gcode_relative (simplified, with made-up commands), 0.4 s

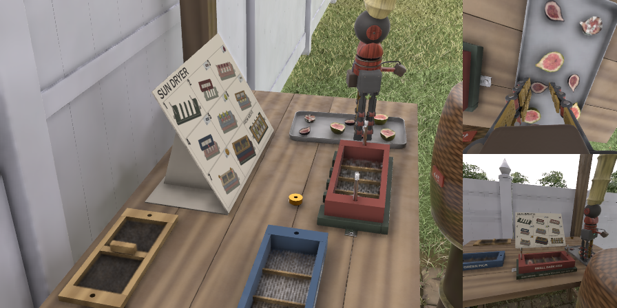R 329 -213 28, -1 -8 -100, -2 -100 8, 41. Camera 737 1114 672, -4 -88 -47, -100 6 -2

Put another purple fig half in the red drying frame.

G91 G1 X1.0 Y0.0 Z28.3 A0.1 B0.1 C0.6 S39.0
